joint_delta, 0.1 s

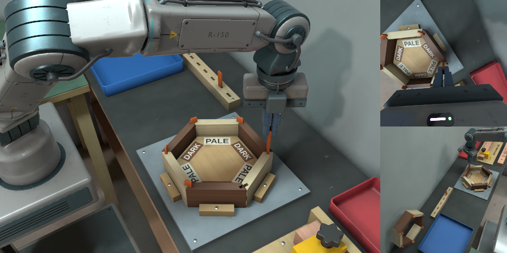R joints -106 -44 -118 85 -40 75 116, 508 -330 127, 0 0 -100, 83 -56 0, 4. Torso joints 398. Camera 117 -742 654, 34 65 -68, 86 -51 -7

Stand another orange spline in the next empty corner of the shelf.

R499499498502498497502496
